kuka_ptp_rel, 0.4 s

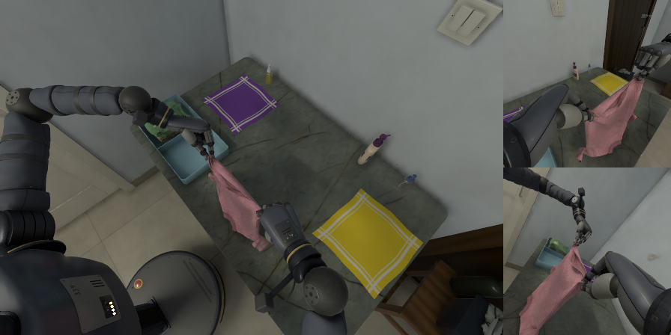R joints 81 54 -62 101 125 -55 -35, 522 -108 320, 8 47 -88, 23 85 48, 0, tips 14 41 125, 17 53 126, 6 45 62, -10 43 56, -22 41 51. L joints 111 61 -98 110 111 -42 36, 523 123 319, -12 -59 -80, -93 35 -11, 0, tips 14 -45 125, 16 -58 127, 6 -45 63, -10 -43 56, -22 -42 51. Torso joints 606. Base. Camera 422 -203 876, 27 34 -90, 76 -65 -2

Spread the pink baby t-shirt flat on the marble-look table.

R: PTP_REL {A1 -2.07, A2 -4.50, A3 -1.11, A4 -8.72, A5 0.83, A6 -0.74, A7 -6.36}
L: PTP_REL {A1 -3.71, A2 -5.44, A3 -0.45, A4 -8.89, A5 2.02, A6 -0.84, A7 -5.22}
SET_torso({t1 -2.1})
